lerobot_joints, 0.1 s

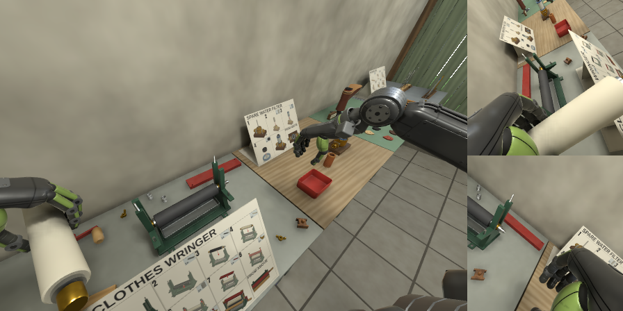R joints 107 84 -92 115 93 -66 8, 434 -340 335, 0 0 -100, 91 41 0, 35, tips 15 22 124, 21 72 125, 4 72 125, -13 73 122, -28 75 109. L joints 103 83 -75 126 115 -81 -3, 322 263 375, -13 5 -99, -60 79 11, 42, tips 15 -19 124, 21 -76 125, 4 -76 125, -12 -77 122, -28 -83 110. Torso joints 473. Base. Head -14 40. Camera 105 -20 670, 75 -19 -64, -25 -97 0
{"right_j1.pos": 106.6, "right_j2.pos": 83.9, "right_j3.pos": -91.6, "right_j4.pos": 115.2, "right_j5.pos": 93.1, "right_j6.pos": -66.0, "right_j7.pos": 8.2, "right_grip.pos": 37, "right_thumb_x.pos": 14.9, "right_thumb_y.pos": 21.6, "right_thumb_z.pos": 124.3, "right_index_x.pos": 20.9, "right_index_y.pos": 71.8, "right_index_z.pos": 125.0, "right_middle_x.pos": 3.8, "right_middle_y.pos": 71.7, "right_middle_z.pos": 125.4, "right_ring_x.pos": -12.7, "right_ring_y.pos": 72.7, "right_ring_z.pos": 121.9, "right_little_x.pos": -27.5, "right_little_y.pos": 74.7, "right_little_z.pos": 109.4, "left_j1.pos": 103.4, "left_j2.pos": 82.7, "left_j3.pos": -75.1, "left_j4.pos": 126.4, "left_j5.pos": 115.0, "left_j6.pos": -81.1, "left_j7.pos": -3.2, "left_grip.pos": 44, "left_thumb_x.pos": 14.8, "left_thumb_y.pos": -18.7, "left_thumb_z.pos": 124.2, "left_index_x.pos": 21.4, "left_index_y.pos": -75.8, "left_index_z.pos": 125.4, "left_middle_x.pos": 4.1, "left_middle_y.pos": -76.3, "left_middle_z.pos": 125.5, "left_ring_x.pos": -12.2, "left_ring_y.pos": -77.2, "left_ring_z.pos": 121.9, "left_little_x.pos": -27.8, "left_little_y.pos": -82.6, "left_little_z.pos": 109.8, "t1.pos": 473.3, "forward.pos": 0.0, "left.pos": 0.0, "turn_left.pos": 0.0, "pan.pos": -14.3, "tilt.pos": 39.5}

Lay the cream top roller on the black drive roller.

{"right_j1.pos": 106.7, "right_j2.pos": 84.0, "right_j3.pos": -91.6, "right_j4.pos": 115.2, "right_j5.pos": 93.2, "right_j6.pos": -66.1, "right_j7.pos": 8.1, "right_grip.pos": 37, "right_thumb_x.pos": 14.9, "right_thumb_y.pos": 22.1, "right_thumb_z.pos": 124.2, "right_index_x.pos": 20.9, "right_index_y.pos": 71.8, "right_index_z.pos": 125.0, "right_middle_x.pos": 3.8, "right_middle_y.pos": 71.4, "right_middle_z.pos": 125.0, "right_ring_x.pos": -12.6, "right_ring_y.pos": 73.2, "right_ring_z.pos": 121.7, "right_little_x.pos": -27.5, "right_little_y.pos": 74.8, "right_little_z.pos": 109.4, "left_j1.pos": 109.3, "left_j2.pos": 76.1, "left_j3.pos": -78.8, "left_j4.pos": 126.1, "left_j5.pos": 109.7, "left_j6.pos": -80.6, "left_j7.pos": 12.4, "left_grip.pos": 29, "left_thumb_x.pos": 17.0, "left_thumb_y.pos": -65.8, "left_thumb_z.pos": 103.3, "left_index_x.pos": 20.5, "left_index_y.pos": -48.2, "left_index_z.pos": 117.3, "left_middle_x.pos": 4.1, "left_middle_y.pos": -60.6, "left_middle_z.pos": 121.1, "left_ring_x.pos": -12.1, "left_ring_y.pos": -68.5, "left_ring_z.pos": 119.9, "left_little_x.pos": -27.8, "left_little_y.pos": -82.7, "left_little_z.pos": 109.8, "t1.pos": 472.8, "forward.pos": -0.1, "left.pos": -0.1, "turn_left.pos": 0.0, "pan.pos": -14.3, "tilt.pos": 39.5}
